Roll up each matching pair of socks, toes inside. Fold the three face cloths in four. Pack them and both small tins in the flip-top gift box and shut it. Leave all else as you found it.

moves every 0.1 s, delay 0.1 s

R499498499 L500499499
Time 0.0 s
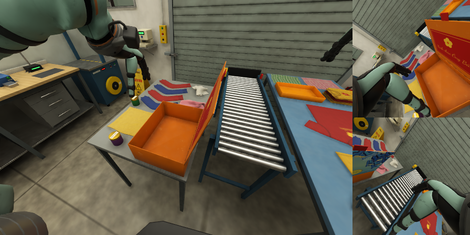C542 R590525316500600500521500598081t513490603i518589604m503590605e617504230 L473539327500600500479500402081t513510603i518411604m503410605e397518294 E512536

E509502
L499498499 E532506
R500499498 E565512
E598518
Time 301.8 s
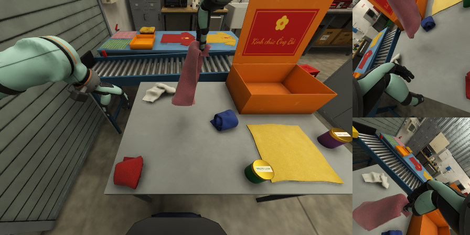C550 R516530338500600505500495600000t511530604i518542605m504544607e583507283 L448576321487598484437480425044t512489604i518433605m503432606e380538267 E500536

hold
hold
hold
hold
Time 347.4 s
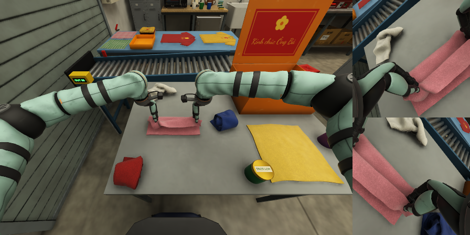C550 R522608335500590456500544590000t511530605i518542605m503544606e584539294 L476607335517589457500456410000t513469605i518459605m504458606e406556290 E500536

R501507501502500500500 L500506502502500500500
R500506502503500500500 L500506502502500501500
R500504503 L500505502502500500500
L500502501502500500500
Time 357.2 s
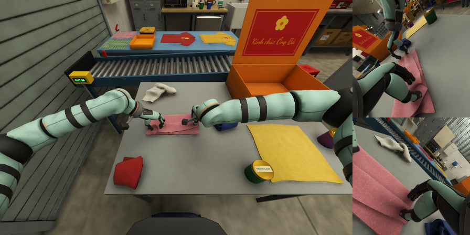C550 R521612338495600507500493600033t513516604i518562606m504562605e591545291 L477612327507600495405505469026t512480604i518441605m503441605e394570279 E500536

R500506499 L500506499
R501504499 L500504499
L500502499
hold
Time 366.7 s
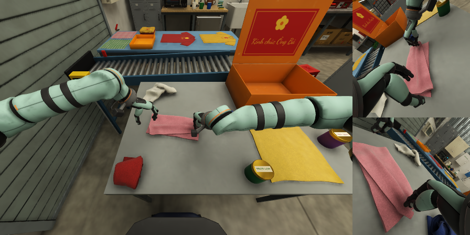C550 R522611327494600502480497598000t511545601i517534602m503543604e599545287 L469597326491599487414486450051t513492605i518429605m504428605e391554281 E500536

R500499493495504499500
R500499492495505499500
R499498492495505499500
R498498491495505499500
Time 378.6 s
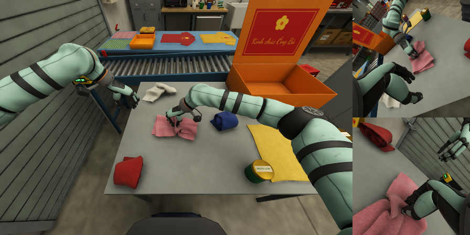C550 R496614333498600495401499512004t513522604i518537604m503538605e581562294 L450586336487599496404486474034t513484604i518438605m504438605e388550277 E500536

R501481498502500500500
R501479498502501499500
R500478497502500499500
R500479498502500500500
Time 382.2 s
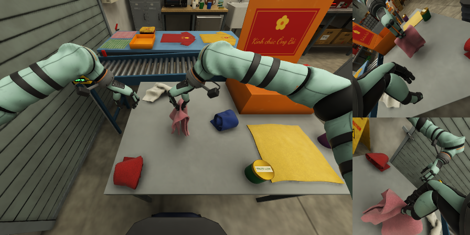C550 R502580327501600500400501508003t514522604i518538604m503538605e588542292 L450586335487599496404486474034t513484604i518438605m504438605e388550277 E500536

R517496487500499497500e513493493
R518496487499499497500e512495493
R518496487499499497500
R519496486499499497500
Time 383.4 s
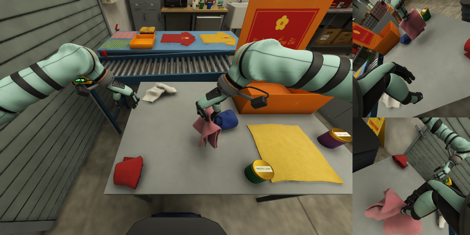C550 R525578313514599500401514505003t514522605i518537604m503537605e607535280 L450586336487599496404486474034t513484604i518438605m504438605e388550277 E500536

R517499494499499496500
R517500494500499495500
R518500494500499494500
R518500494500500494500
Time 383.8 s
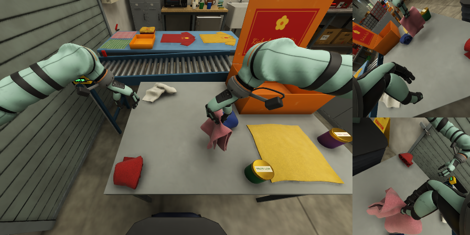C550 R534578310521598500402521503003t514522605i518537604m503537605e611533276 L450586336487599496404486474034t513484604i518438605m504438605e388550277 E500536

R518501495500499494500
R518502495499499494500
R517503495499499494500
R517503496500499494500
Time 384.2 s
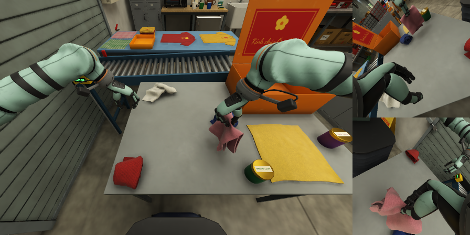C550 R542579308529596500404529502003t514521605i518537604m503537605e614532272 L450586336487599496404486474034t513484604i518438605m504438605e388550277 E500536

R516503496500499493500
R515503496500500493500t505544477
R515503497500500493500
R513504498500500493500
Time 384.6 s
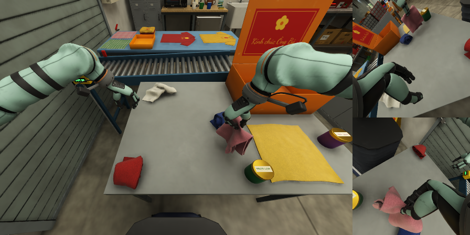C550 R549581307537593500407537501003t514521605i517537603m503536604e616531270 L450586336487599496404486474034t513484604i518438605m504438605e388550277 E500536

R512504498500500492500
R511505499500500491500
R510507499500500491500
R509509499500500491500
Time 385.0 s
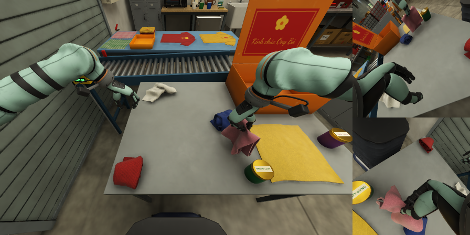C550 R556584306549587500413549501002t514521605i517536603m504536604e616531269 L450586336487599496404486474034t513484604i518438605m504438605e388550277 E500536

R509511499500500490500
R506511499500499490500
R503512499500499491500
R497513498500500492500
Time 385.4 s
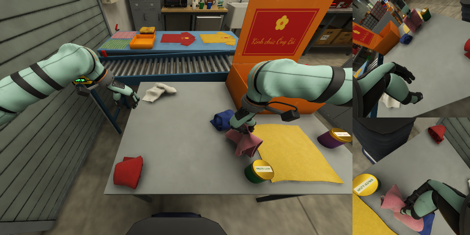C550 R560589306560580500420560500002t514521605i517536603m504536604e614532272 L450586336487599496404486474034t513484604i518438605m504438605e388550277 E500536

R491514499501500492500
R487514499501500493500
R484514499500500494500
R484512499500500494500
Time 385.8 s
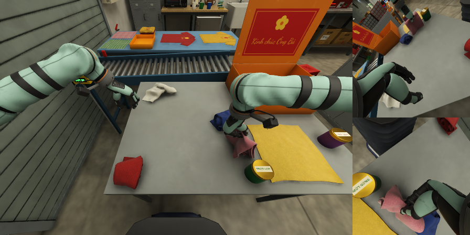C550 R558595306569573500427569500002t514521605i517536603m504535604e608534278 L450586336487599496404486474034t513484604i518438605m504438605e388550277 E500536

R485511499500500494500
R487509499500500495500
R488508499501500495500i496478485
R489507498501500496500
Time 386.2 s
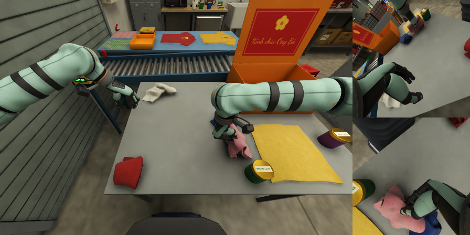C550 R551601306576566499434576500002t514521605i517536603m504535604e599536286 L450586336487599496404486474034t513484604i518438605m504438605e388550277 E500536

R492504498500500497500
R496501499
hold
hold
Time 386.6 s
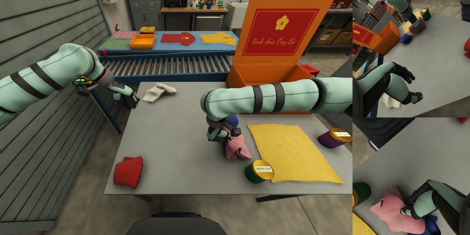C550 R547603306579562499438579500002t514521605i517536603m504535604e594537289 L450586336487599496404486474034t513484604i518438605m504438605e388550277 E500536

R501499499
hold
R500499499
R496500499500500499500
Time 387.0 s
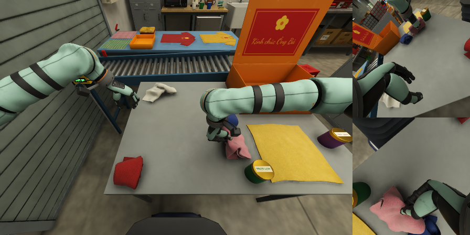C550 R547603306578562500438578500002t514521605i517536603m504535604e594537289 L450586336487599496404486474034t513484604i518438605m504438605e388550277 E500536

R492502499500500497500
R490504499500500496500
R488505499500500497500
R487505499501500497500
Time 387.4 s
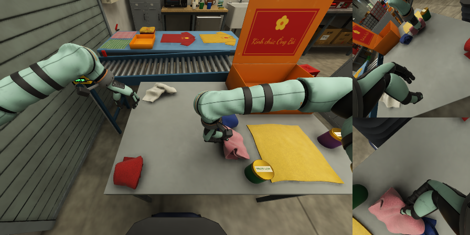C550 R543605306581559499441581500002t514521605i517536603m504535603e590537291 L450586336487599496404486474034t513484604i518438605m504438605e388550277 E500536

R488505499501500497500
R488506499500499498500
R488507499500500498500
R489507499500500498500
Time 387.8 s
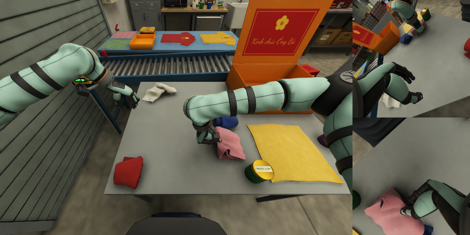C550 R538608306583556500444583500002t514521605i517536603m504535603e582539295 L450586336487599496404486474034t513484604i518438605m504438605e388550277 E500536

R490506499
R491506498500500499500
R493504499
R497501499
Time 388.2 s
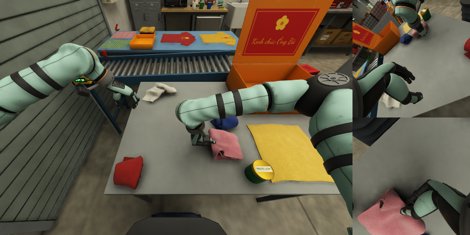C550 R533611306585553499447585500002t514521605i517535603m504535603e576541297 L450586336487599496404486474034t513484604i518438605m504438605e388550277 E500536

hold
R501499499
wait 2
Rt504544477m501490493
Rt503537485i498488492m500498497
Rt500517495i500506500m500512501
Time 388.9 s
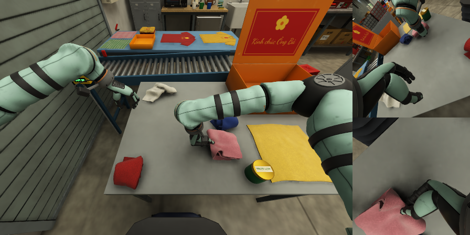C550 R533612306584554499446584500002t514521605i517535603m504535603e575542297 L450586336487599496404486474034t513484604i518438605m504438605e388550277 E500536

Rt499501500i501519503m499520502
Rt499498499i500519501m501518501
Rt499495500i500517500m502516501
Rt499497500i500508500m501506501
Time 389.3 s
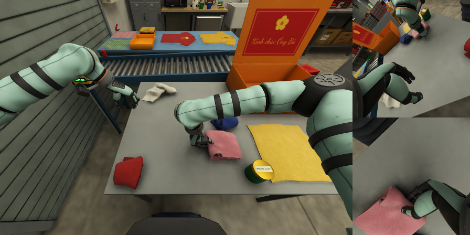C550 R533612306584554499446584500019t513523604i518554605m503555605e575542297 L450586336487599496404486474034t513484604i518438605m504438605e388550277 E500536

Ri500502500m500501500
Ri500498500
hold
R501498499
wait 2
R500498499
hold
R501498499
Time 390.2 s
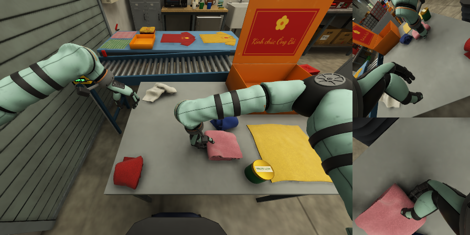C550 R533612306584554499446584500025t512521604i518558605m503558605e575541297 L450586336487599496404486474034t513484604i518438605m504438605e388550277 E500536

R501498499
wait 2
R490495499500500502500
R480492499500500504500
R480489499501500507500
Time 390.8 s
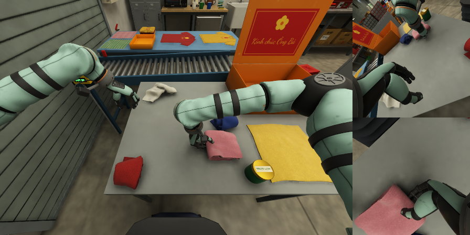C550 R531611306584555499445584500025t512521604i518558605m503558605e574541297 L450586336487599496404486474034t513484604i518438605m504438605e388550277 E500536

R484486499501501509500
R489484499500502511500
R492483500500503513500
R494482501501504513500
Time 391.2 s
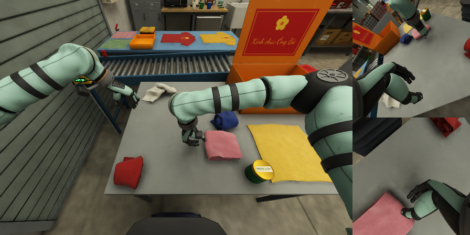C550 R523606306576565498435576502025t512521604i518558605m503558605e574539297 L450586336487599496404486474034t513484604i518438605m504438605e388550277 E500536

R496482502501506512500
R497482504501508512500
R497481506502509512500
R498482507502509511500
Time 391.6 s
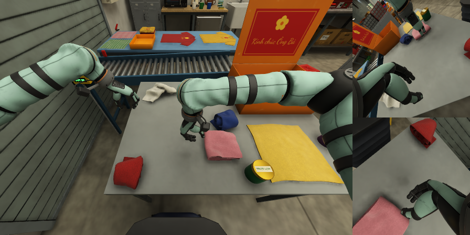C550 R520599307562578493422562509025t512521604i518558605m503558605e581538295 L450586336487599496404486474034t513484604i518438605m504438605e388550277 E500536

R499483507501509510500
R499486506501507509500
R499489504501505507500
R500494501501503503500
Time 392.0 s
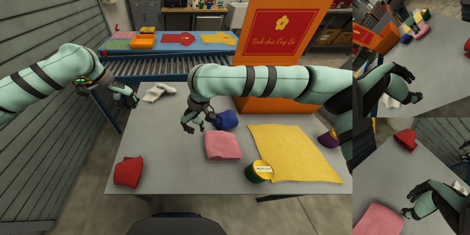C550 R518592311548587488416549521025t512521604i518558605m503558605e587537292 L450586336487599496404486474034t513484604i518438605m504438605e388550277 E500536

hold
hold
R502497502501503502500 L501500509500498500500t500498500i500502500m500502500
R504495506501506504500 L501502519500495499500t500495500i500505500m500505500
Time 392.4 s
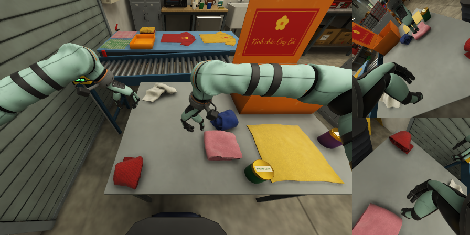C550 R518591311545588488415547523025t512521604i518558605m503558605e588536292 L450586336487599496404486474034t513484604i518438605m504438605e388550277 E500536

R506494508501507505500 L501504527500493499500i500504500
R507494509502508505500 L500505531500492499500t501491499i500506499
R507493509503509505500 L500506533500492498500t500499500i500501500
R507493510503510506500 L500506534500492498500t500494499i500504499m500502499
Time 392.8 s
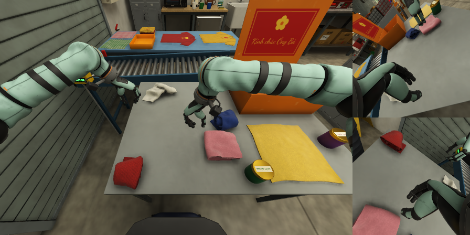C550 R520589315538591485415541533025t512521604i518558605m503558605e592536290 L450589347489599494407487466023t513478604i518443605m504442605e394552283 E500536

R506493510503510506500 L500507533501491498500t499502500i500498500m499500500
R507493510503509506500 L500508531502492498500t500502501
R507494510503509506500 L501510530502493497500i500498501m500499501
R508494511504509506500 L502513529503493496500
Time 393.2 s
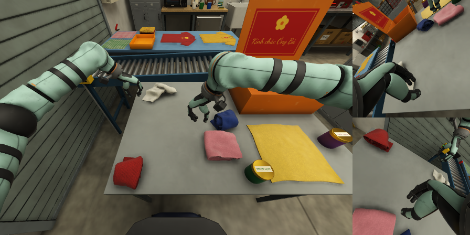C550 R522587320527595484418531547025t512521604i518558605m503558605e597537287 L450592362494600492411491455021t513477604i518443605m503443605e404554289 E500536

R508494512504508506500 L503515527504493495500t500501500
R507494511504508505500 L504516525504494495500
R507495509504507504500 L504514521503495496500
R505496507503505504500 L503511516503496497500
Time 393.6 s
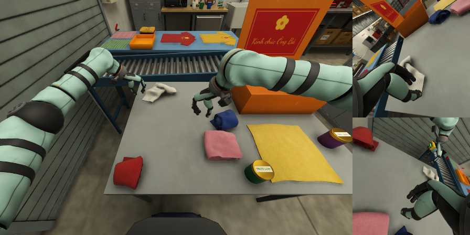C550 R525585324518597486421522558025t512521604i518558605m503558605e602537284 L451598373501600495415498447024t513479605i518443605m504442605e416557294 E500536

R503497503502503502500 L502505507
R501498500 L501501500
R499498499500500500500 L500498498501499500500
L499498497
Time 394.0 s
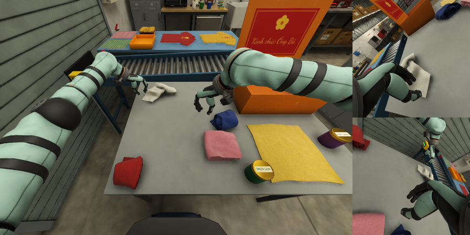C550 R526584327513599489425517564025t512521604i518558605m503558605e603538283 L452603380505600497418503443024t513479605i518443605m504442605e425557297 E500536

hold
hold
hold
hold
L502501498502500501500
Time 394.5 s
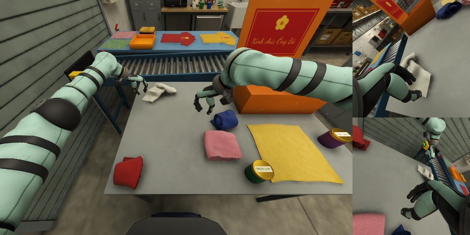C550 R526584327513599489425517563025t512521604i518558605m503558605e603538283 L452603380505600498418503443024t513479605i518443605m504442605e424558297 E500536

L503505500504500502500
L503508501506499503500
L503509503507499503500
L503509503506499503500
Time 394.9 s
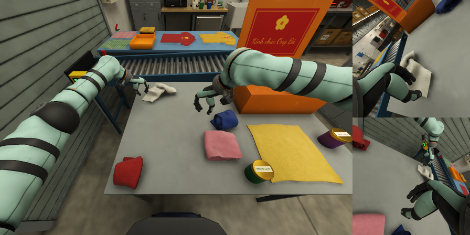C550 R526584327513599489425517563025t512521604i518558605m503558605e603538283 L453606382502600504418504442024t513479605i518443605m504442605e423560296 E500536

L503510502506499504500
L503509501505499503500
L502508500504499502500
L501509499
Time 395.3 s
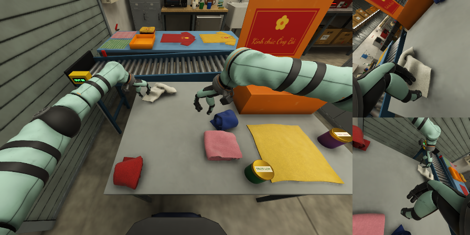C550 R526584327513599489425517563025t512521604i518558605m503558605e603538283 L454611384497599512419505441024t513479605i518443605m504442605e422563295 E500536

L500508498
L500506498
L500505498
L500502497
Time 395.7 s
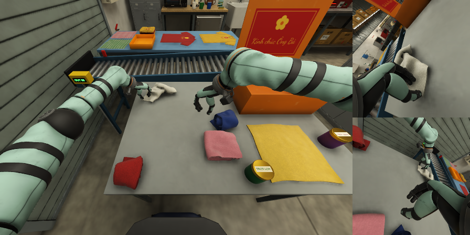C550 R526584327513599489425517563025t512521604i518558605m503558605e603538283 L454615384496599513419505441024t513479605i518443605m504442605e423565295 E500536

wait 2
Li500499500
Lt500497500i500503500m500503500
Lt500495500i500505500m500505500
Lt500495500i500505500m500506500
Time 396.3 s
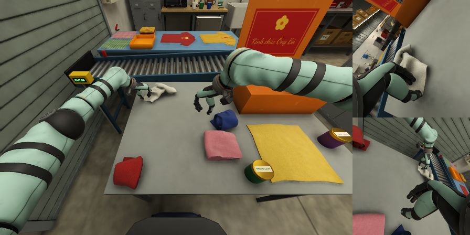C550 R526584328513599489425517563025t512521604i518558605m503558605e603538283 L454615384497599513419505441023t513479605i518443605m504443606e423565295 E500536

Lt500495500i500506500m500506500
L500500497t500495500i500506500m500506500
Lt500495500i500506500m500506500
Lt500495500i500507500m500506500
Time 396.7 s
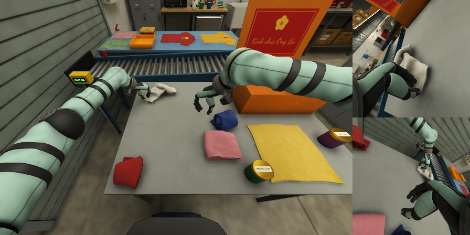C550 R526584328513599489425517563025t512521604i518558605m503558605e603538283 L454615384497599513419505441011t513473605i518449606m504450606e423565295 E500536

Lt500495500i500507500m500506500
Lt500495500i500508499m500506500
L499500497t500494500i500508498m500506500
Lt500493499m500505499
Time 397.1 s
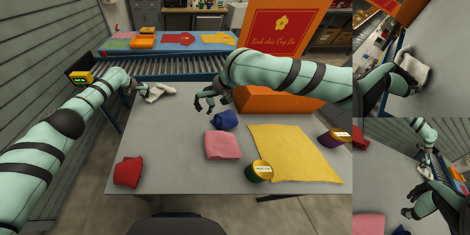C550 R526584328513599489425517563025t512521604i518558605m503558605e603538283 L454615384497599513419505441000t513469605i518455606m504457606e423565295 E500536

Lt500492499
Lt501489497i499506498m500504498
Lt503475488i497516492m501509495
Lt505463477i496524485m502513491
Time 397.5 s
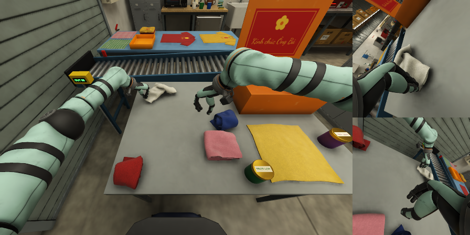C550 R526584328513599489425517563025t512521604i518558605m503558605e603538283 L454615384497599513419505441000t513465606i518460605m503461606e423565295 E500536

L500500498t507462474i495526483m502514491
hold
hold
Lt507467477
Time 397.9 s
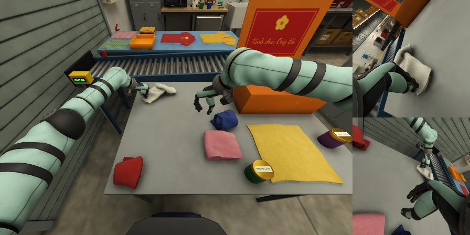C550 R526584328513599489425517563025t512521604i518558605m503558605e603538283 L454616384496599513419505441000t512457602i518463604m503463605e424565295 E500536

hold
hold
L500500497
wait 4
Lt507469478
hold
hold
hold
L500497497t506474482i496519488m501509493
L499496496499499499500t503495496i499502498m500493499
L499495496499498499500t501523503i500481502m499475502
L500493496500497499500t501534503i500474502m500472501
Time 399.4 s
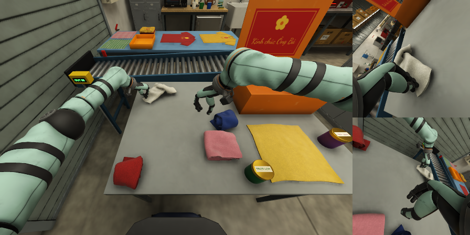C550 R526584327513599489425517563025t512521604i518558605m503558605e603538283 L454615384497599512420505441000t512456602i518461604m503461605e423565295 E500536

L499491495500497499500t501532503i501478501m499477501
L499491495499497499500t501518500i499484499m501489499
L499490496499497499500i499493499
L500490496499497499500i499496500
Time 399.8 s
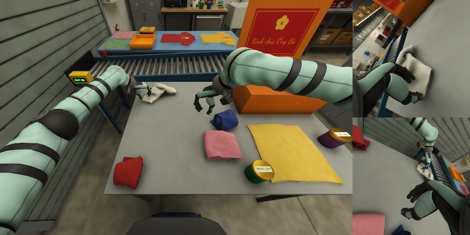C550 R526584327513599489425517563025t512521604i518558605m503558605e603538283 L454613383498599511422505437039t513487604i519437605m503434605e420565294 E500536

L500491496499497499500
L499491496499497499500
L499491496499497499500
L499491496499497500500
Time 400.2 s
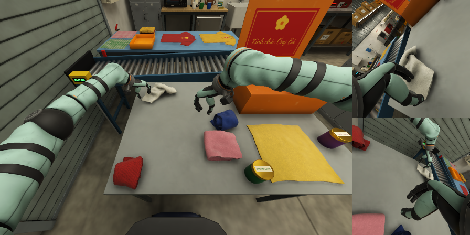C550 R526584327513599489425517563025t512521604i518558605m503558605e603538283 L454609382498600510426505433044t513489604i518432605m504432605e417563293 E500536

L499492496500498500500
L500493497500498499500
L500494497499498499500
L500495497
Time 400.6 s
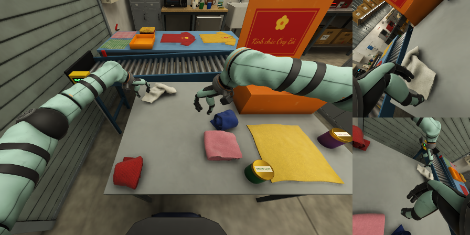C550 R526584327513599489425517563025t512521604i518558605m503558605e603538283 L454607382499600509428505431044t513489604i518432605m504432605e414562293 E500536

L500496498500499500500
hold
hold
hold
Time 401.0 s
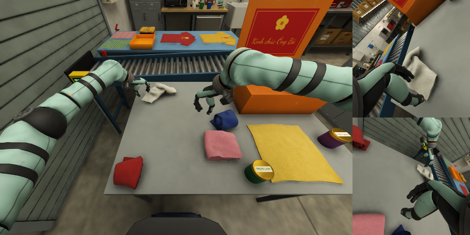C550 R526584327513599489425517563025t512521604i518558605m503558605e603538283 L454606381499600508429505429044t513489604i518432605m504432605e414562293 E500536

hold
hold
L499498497
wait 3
L501500499500496500500t500497500i500502500m500501500
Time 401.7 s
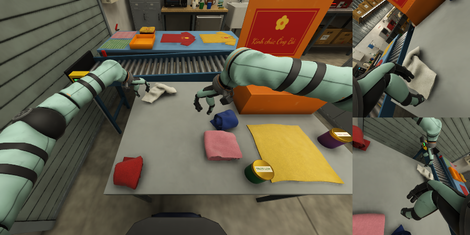C550 R526584327513599489425517563025t512521604i518558605m503558605e603538283 L453606381499600508429505429044t513489604i518432605m504432605e414562293 E500536

L502501501500491499500t500492500i500504500m500502500
L503501503500487499500t500497500i500501500m500501500
L503501504500485500500t500501500
L503502503500485500500
